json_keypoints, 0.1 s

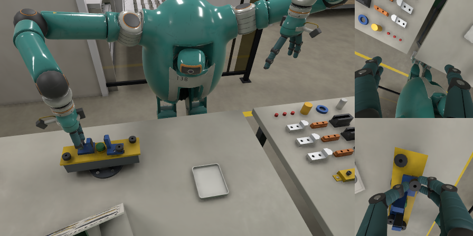R 398 -444 965, -1 0 -100, -96 -27 1, 17, tips 0 -17 144, 12 16 146, -12 18 146. L 300 270 1152, 1 0 -100, 42 -91 1, 126, tips 0 75 145, 12 -74 147, -12 -74 147. Base. Camera 918 -227 1548, -70 15 -70, 19 98 2
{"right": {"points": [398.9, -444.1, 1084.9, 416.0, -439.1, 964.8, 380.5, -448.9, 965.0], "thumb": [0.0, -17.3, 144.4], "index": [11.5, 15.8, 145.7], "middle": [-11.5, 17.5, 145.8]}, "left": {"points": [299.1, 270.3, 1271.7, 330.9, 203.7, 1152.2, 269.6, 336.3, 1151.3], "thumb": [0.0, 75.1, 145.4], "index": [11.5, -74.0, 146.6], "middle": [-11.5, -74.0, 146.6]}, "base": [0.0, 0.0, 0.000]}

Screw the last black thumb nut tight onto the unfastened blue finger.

{"right": {"points": [398.5, -445.3, 1085.9, 408.4, -446.3, 965.9, 387.5, -443.5, 966.0], "thumb": [0.0, -3.2, 138.4], "index": [11.5, 5.8, 142.2], "middle": [-11.5, 6.3, 142.1]}, "left": {"points": [298.7, 270.6, 1271.9, 330.6, 204.0, 1152.4, 269.2, 336.6, 1151.4]}, "base": [0.0, -0.1, 0.000]}
